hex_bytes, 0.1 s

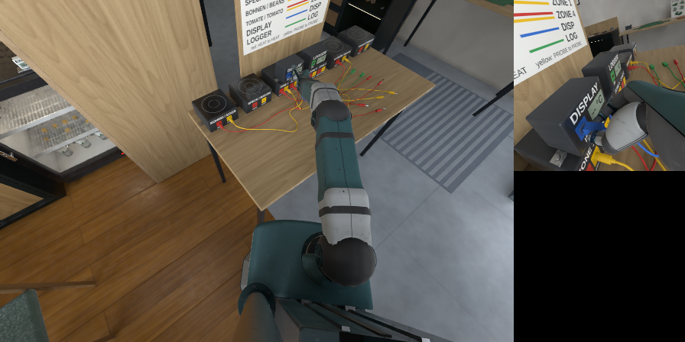R 182 658 902, -54 55 63, 77 3 63, 2, tips 12 36 123, 15 61 125, 6 45 63. Base. Head 7 62. Camera 1579, 0 88 47, 100 0 0

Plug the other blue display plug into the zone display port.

80E7FA81A800800800FFC8008008008008008008008008007FF8007FD800800
